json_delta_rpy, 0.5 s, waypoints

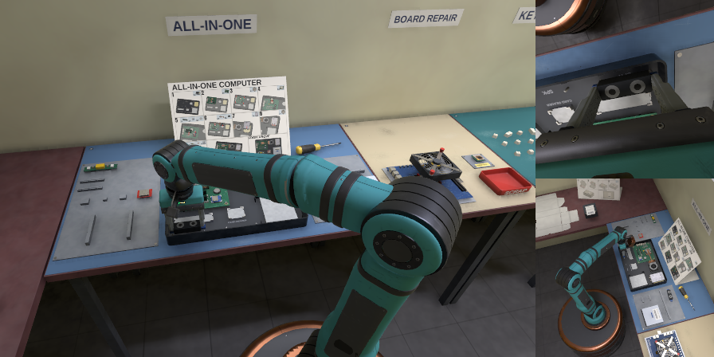R 371 372 51, 0 0 -100, -13 99 0, 75. Camera -293 213 786, 75 -8 -65, -7 -100 3

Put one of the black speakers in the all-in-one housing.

{"arm": {"position": {"x": -1.1, "y": 0.4, "z": -6.4}, "rotation": {"roll": 0.1, "pitch": -0.1, "yaw": 0.0}, "grip": 0.59}}
